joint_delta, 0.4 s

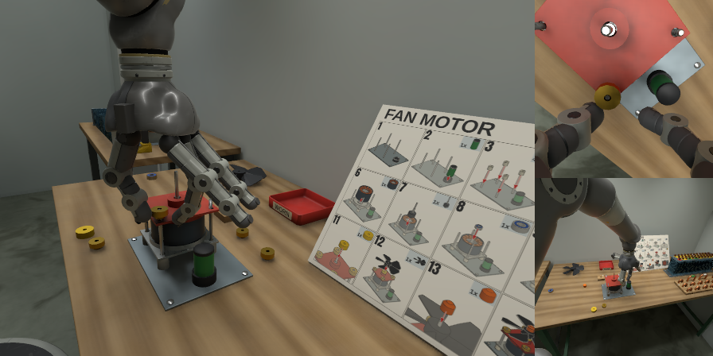R joints 68 28 17 95 -27 66 -12, 392 -470 917, 3 -3 -100, 60 -80 4, 33, tips 0 -32 177, 30 122 159, 0 24 178, -30 125 157. Torso joints 657. Camera 222 -852 1111, 66 67 -33, 73 -69 5

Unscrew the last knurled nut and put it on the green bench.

R476483481531514479595495t500506499i500504496m500500500r500500500
